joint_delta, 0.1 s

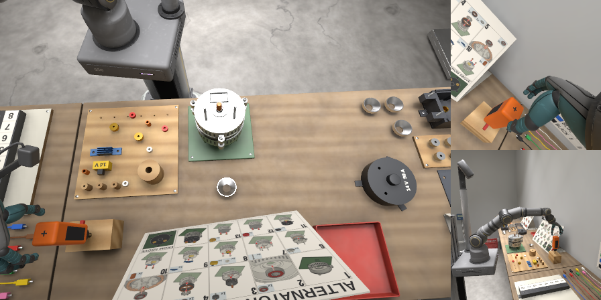R joints 11 44 34 54 -29 50 10, 668 82 242, 0 0 -100, 99 15 0, 60, tips 13 2 105, 18 75 105, 3 76 105. Torso joints 571. Base. Camera 642 403 674, -35 -2 -94, -10 100 1

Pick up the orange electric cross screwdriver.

R500501500499500501500499t500501500i500500500 B500500500
